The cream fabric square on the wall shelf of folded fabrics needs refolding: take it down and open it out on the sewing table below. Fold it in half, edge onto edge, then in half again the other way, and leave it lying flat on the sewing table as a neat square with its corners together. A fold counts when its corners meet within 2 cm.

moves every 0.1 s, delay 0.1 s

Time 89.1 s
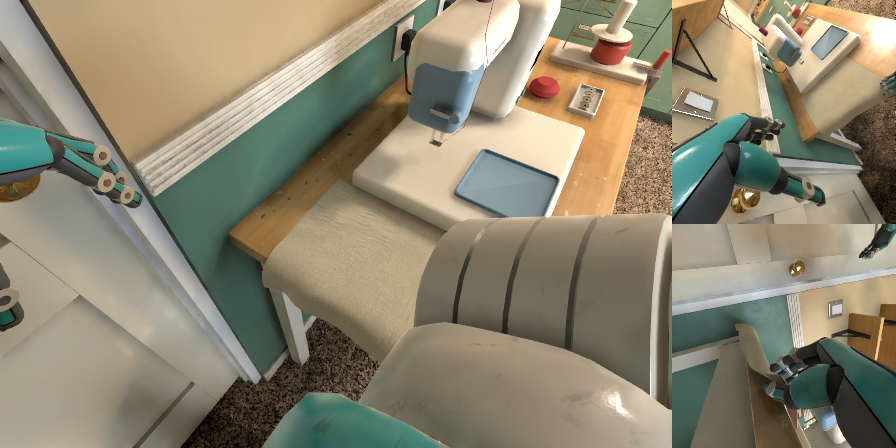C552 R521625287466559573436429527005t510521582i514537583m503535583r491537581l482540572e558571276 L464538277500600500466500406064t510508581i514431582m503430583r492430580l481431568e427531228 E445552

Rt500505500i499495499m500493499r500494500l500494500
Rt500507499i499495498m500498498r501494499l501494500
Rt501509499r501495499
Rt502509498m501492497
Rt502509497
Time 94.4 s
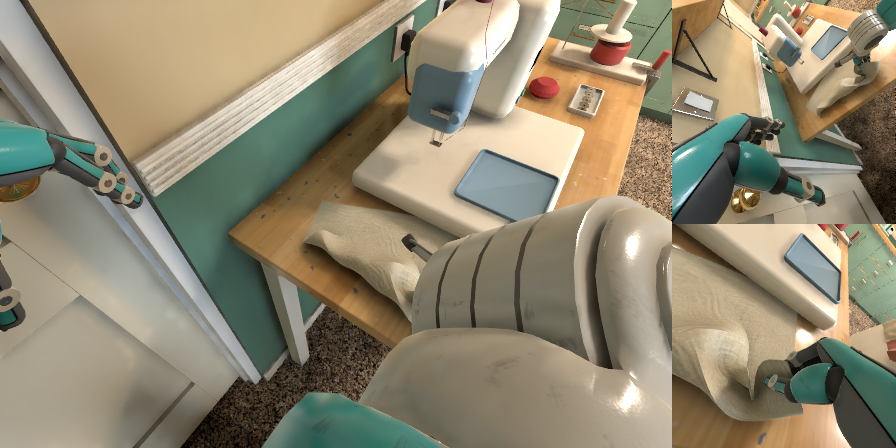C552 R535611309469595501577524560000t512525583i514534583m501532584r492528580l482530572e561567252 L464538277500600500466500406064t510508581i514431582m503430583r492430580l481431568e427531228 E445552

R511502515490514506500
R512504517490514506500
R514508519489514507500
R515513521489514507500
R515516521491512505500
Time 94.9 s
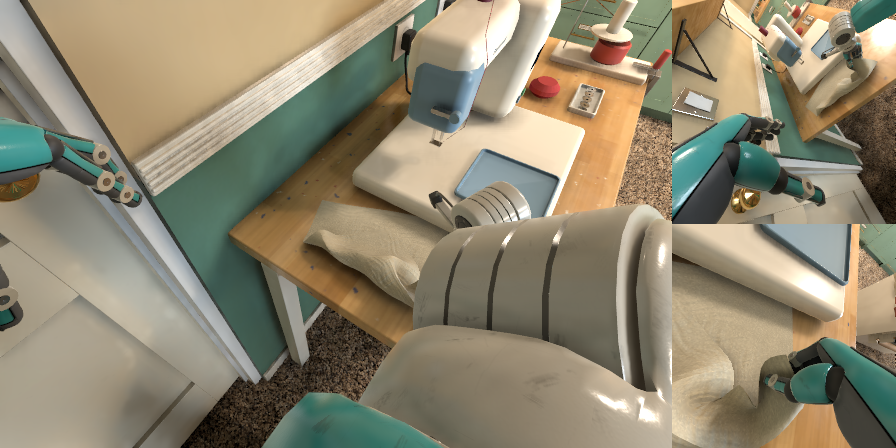C552 R541614318457590492584543532000t512525583i514534583m501531584r492528580l482530572e559571263 L464538277500600500466500406064t510508581i514431582m503430583r492430580l481431568e427531228 E445552

R514516519493509504500
R509510511496506503500
R504503503499502501500
R501500499
hold
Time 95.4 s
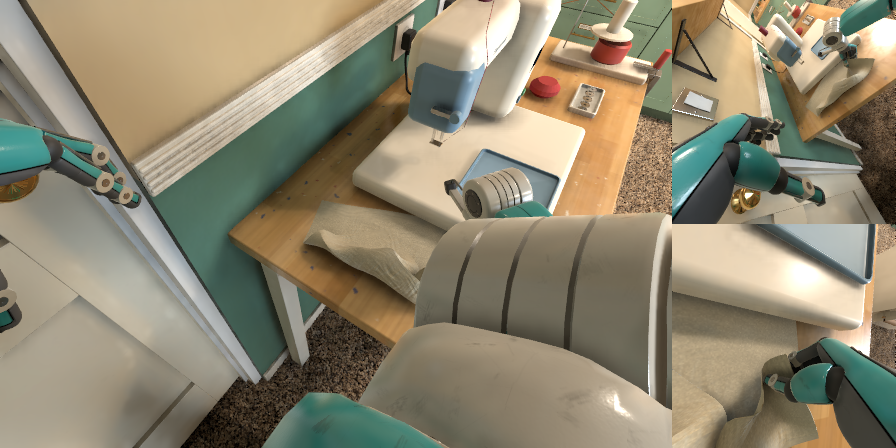C552 R545619325451586490585550518000t512525583i514534583m501531584r492528580l482530572e557573272 L464538277500600500466500406064t510508581i514431582m503430583r492430580l481431568e427531227 E445552

hold
R500502498501495498500
R499505498501489496500
R498506497501485496500
R498506497502485496500
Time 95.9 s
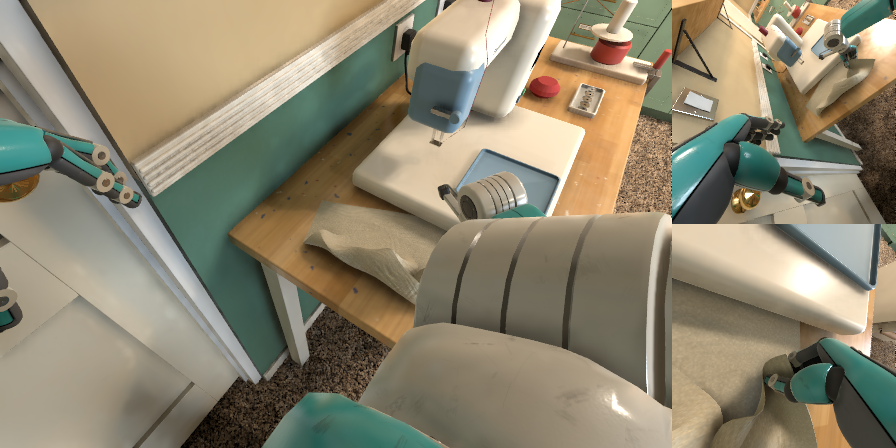C552 R545621324455588486584547527000t512525583i514534583m501531584r492528580l482530572e557572272 L464538277500600500466500406064t510508581i514431582m503430583r492430580l481431568e427531228 E445552

R498504495501491497500
R497502493500498499500
R496501491500503500500
R494500489500506500500
R493500487500507500500
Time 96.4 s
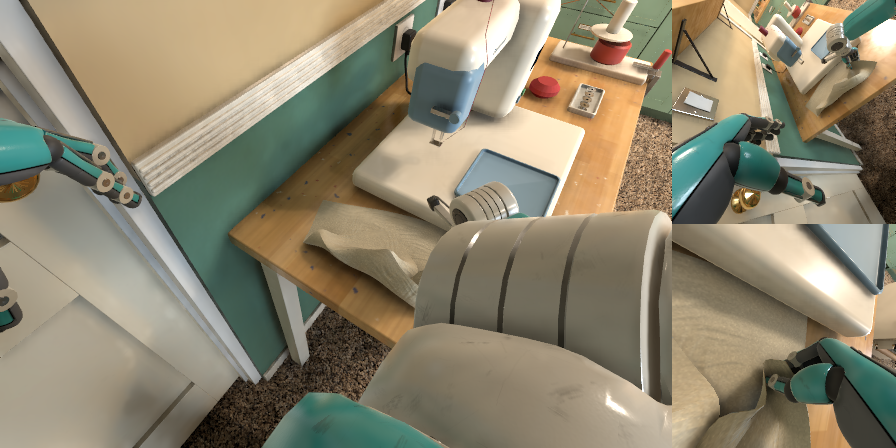C552 R544622322460590483583544534000t512525583i514533583m501531584r492528580l482530572e557572271 L464538277500600500466500406064t510508581i514431582m503430583r492430580l481431568e427531228 E445552

R493500487500507500500
R493501487500507500500
R492500487500507500500e498502493
R491500487500507500500
R491500488500507500500
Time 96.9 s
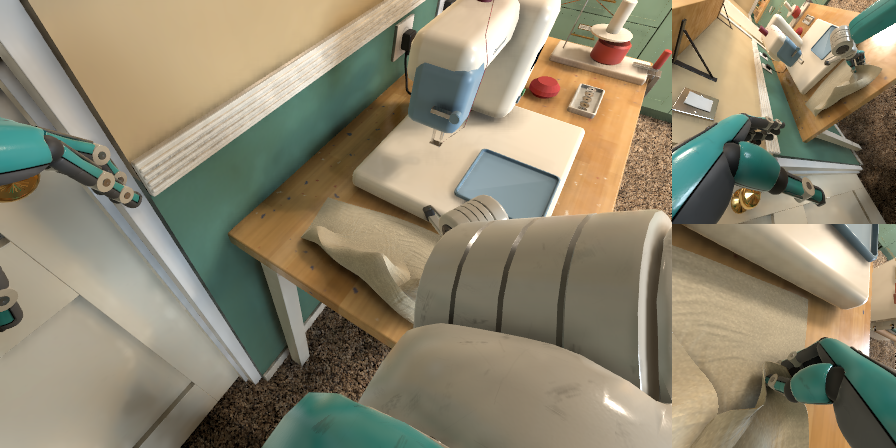C552 R540622317458590488586544525000t512525583i514533583m501531584r492528580l482530572e556574266 L464538277500600500466500406064t510508581i514431582m503430583r492430580l481431568e427531228 E445552

R494500491
R497500496500502500500
hold
hold
R498500496500502500500
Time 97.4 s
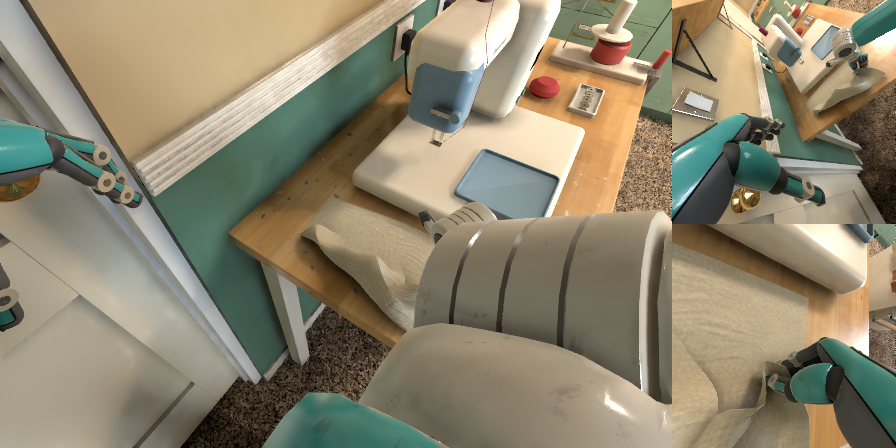C552 R537622314458590491588543519000t512525583i514533583m501531584r492528580l482530572e555575264 L464538277500600500466500406064t510508581i514431582m503430583r492430580l481431568e427531228 E445552

R495501492500504500500
R492500490500505501500
R490500489500506501500
R490500490500507500500
R490500490500507500500
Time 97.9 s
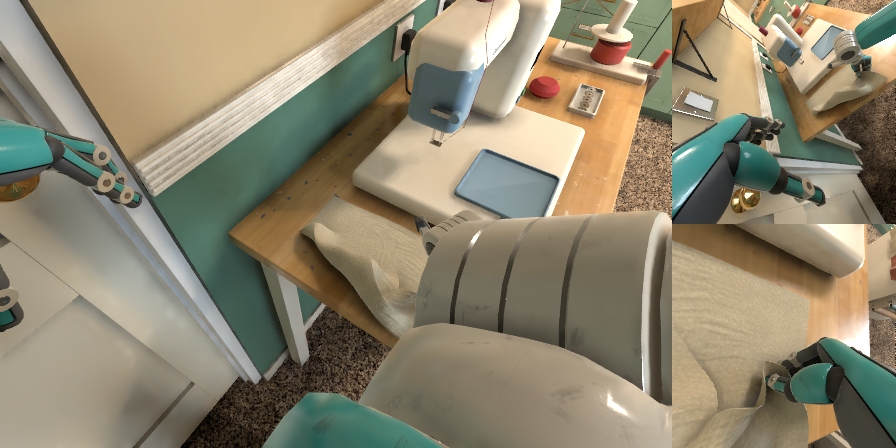C552 R534622310457590494589544512000t513525583i514533583m502531584r492528580l482530572e553576261 L464538277500600500466500406064t510508581i514431582m503430583r492430580l481431568e427531228 E445552

R489500490500507500500e496503497
R488500490500507500500e497502499
R489500491500507500500e497502499
R489500491500507500500e497502500
R488500491500507500500e497502500
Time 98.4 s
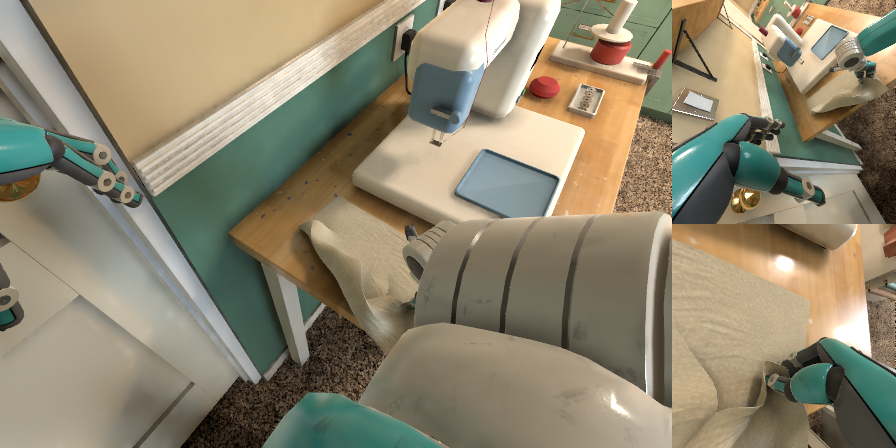C552 R528622306456590500590544501000t513525583i514533583m502531584r492528580l482530572e551578259 L464538277500600500466500406064t510508581i514431582m503430583r492430580l481431568e428531228 E445552

R488500492500506500500e496502501
R489500493500506500500e496503502
R490500493500506500500e497503502
R492500494500505500500e498502503
R494501496500503500500e499501504
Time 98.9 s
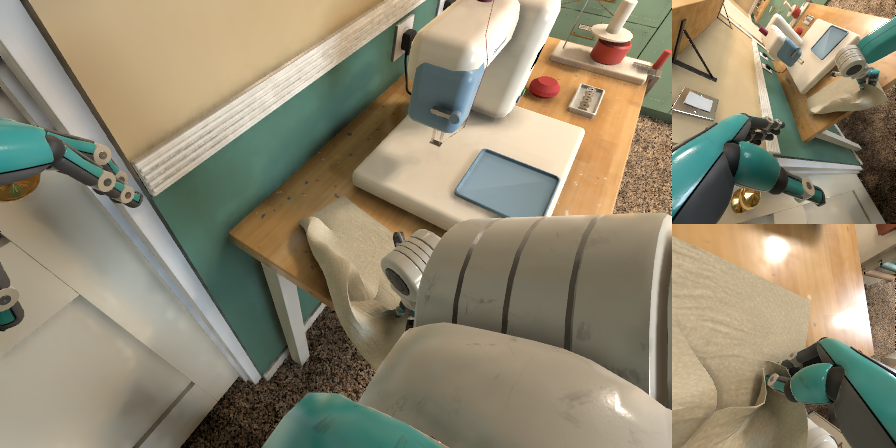C552 R522622303457590505590543491000t513525583i514533583m502531584r492528580l482530572e550579259 L464538277500600500466500406064t510508581i514431582m503430583r492430580l481431568e428531228 E445552

R497501498e499500503
Re499500502
R499500499
hold
hold
R503496500500500501500
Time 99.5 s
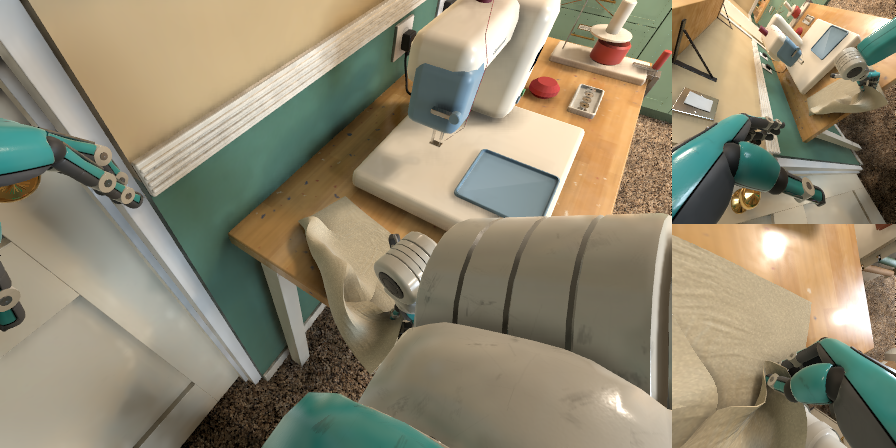C552 R521623302457590505589543489000t513525583i514533583m502531584r492528580l482530572e550579260 L464538277500600500466500406064t510508581i514431582m503430583r492430580l481431568e428531228 E445552

R506491501
R513491503500501502500
R521494505501502503500
R524497505
R525499505
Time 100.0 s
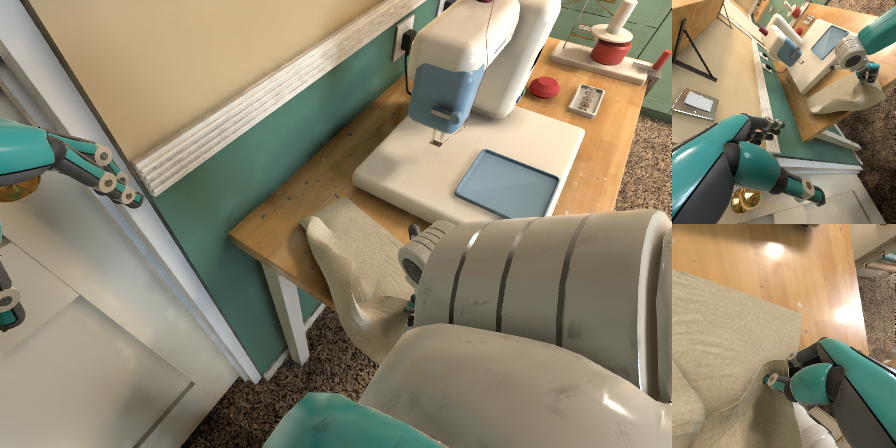C552 R527620304454589507588546487000t513525583i514534583m502531584r492528580l482530572e553577258 L464538277500600500466500406064t510508581i514431582m503430583r492430580l481431568e428531228 E445552

R524500505
R522502505
R518504504
R514505502
R508503501
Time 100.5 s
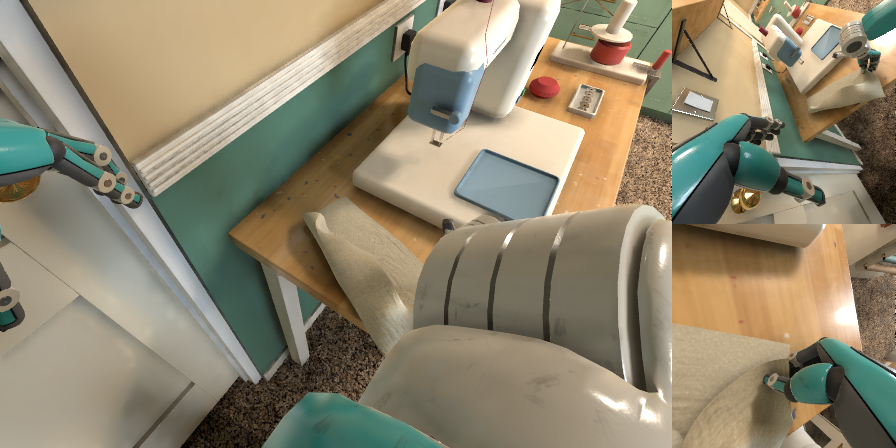C552 R538621307454588507588547488000t513525583i514534583m502531584r492528580l482530572e557573258 L464538277500600500466500406064t510508581i514431582m503430583r492430580l481431568e427531228 E445552

hold
R500500499
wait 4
R499499498
hold
R500500499
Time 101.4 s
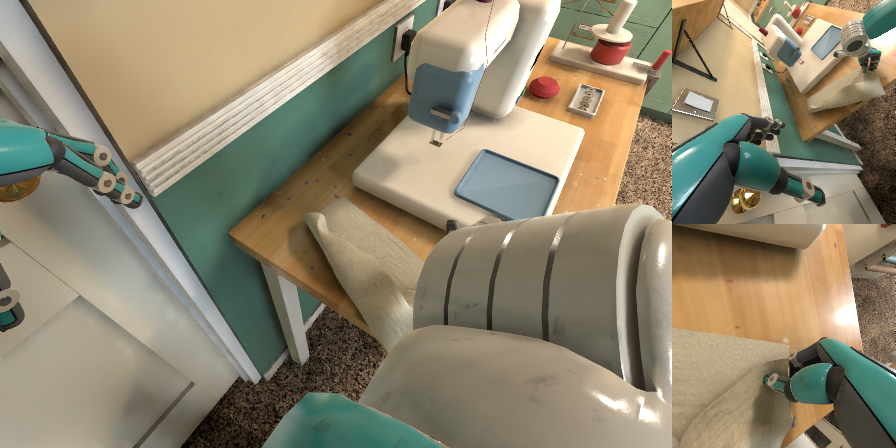C552 R539621307454589507588546488000t513525583i514534583m502531584r492528580l482530572e557573258 L464538277500600500466500406064t510508581i514431582m503430583r492430580l481431568e427531228 E445552

hold
hold
R503499501
R506499502
R505499501
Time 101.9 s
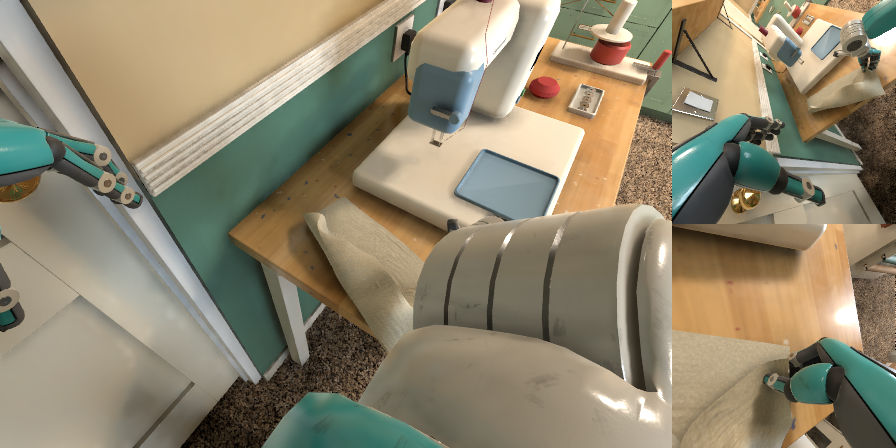C552 R540622308454589507588546488000t513525583i514534583m502531584r492528580l482530572e557573258 L464538277500600500466500406064t510508581i514431582m503430583r492430580l481431568e427531228 E445552

R502499500
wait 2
Rt497507498m501497498
Rt497498500i501504501m500507501r498509503l496508502
Rt496480501i501522502m500525502r497527504l495525501
Rt497469499i500533499m500535499r499535501l499534496
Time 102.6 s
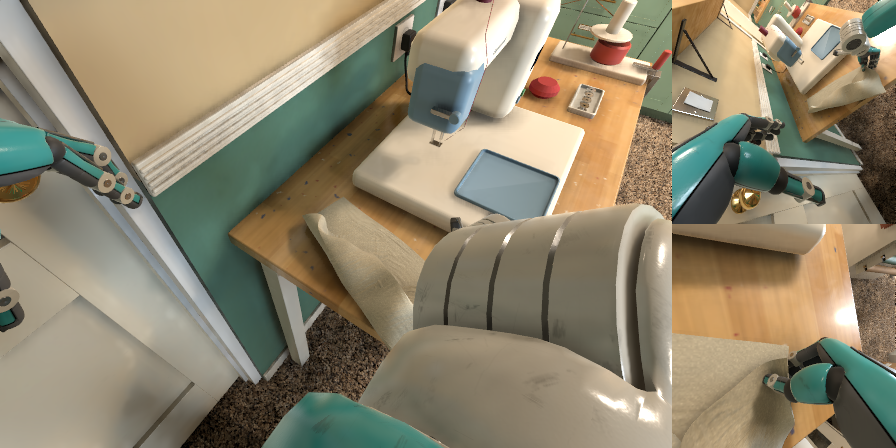C552 R541621308454589507588546488002t512524583i514536584m502535584r491533582l480535574e557573258 L464538277500600500466500406064t510508581i514431582m503430583r492430580l481431568e427531228 E445552

Rt499472498i499531497m501527498r501528498
Ri499531494m502526497r502523497
Ri499529492m502525496r503520495l502507497
Ri498528491m502523496r503522493
Ri498526490m502522496r502520493
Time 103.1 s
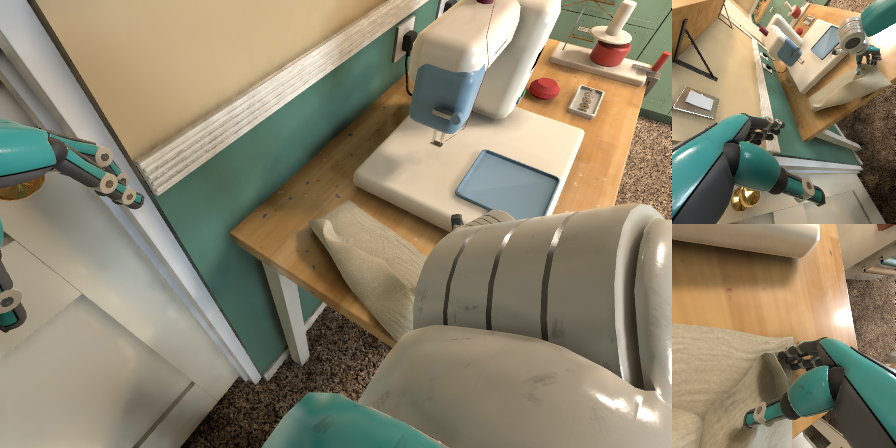C552 R541620309455589507588546488058t510493581i514560583m503563582r492563581l481567569e559572259 L465538277500600500466500406064t510508581i514431582m503430583r492430580l481431568e428531229 E445552

Ri498524490m501520496r502517493
R502501501500500501500t500504500i499517493m501513498r501508496l501497501
R501501501500500501500t500504501i499514495m501511499r500499500
Ri500503499r498489504l500498501
Ri501489505m501506500r499489504
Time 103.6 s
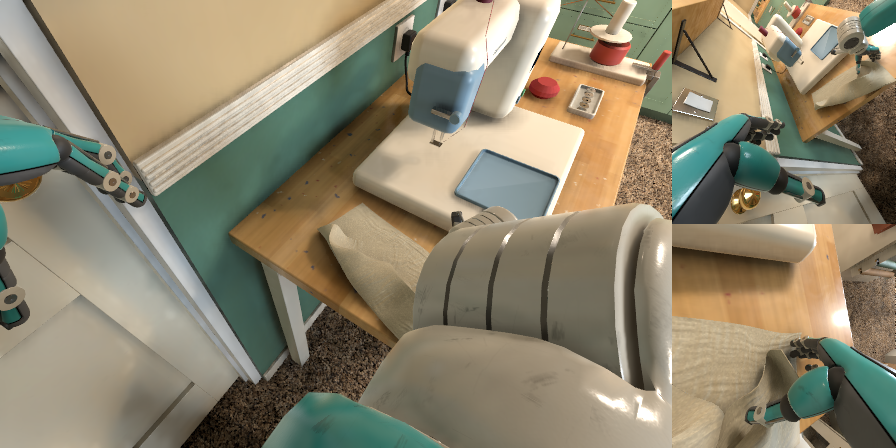C552 R541619309456590507589544488063t510496582i512580577m502571580r493577576l482565569e558572259 L465538277500600500466500406064t510508581i514431582m503430583r492430580l481431568e428531228 E445552

Ri501485506m501505501r499491503
R500502499i501485505m501504501
R500501499i501492502m501502502
R500500499i500498501m501501502
Ri500501500m501500502
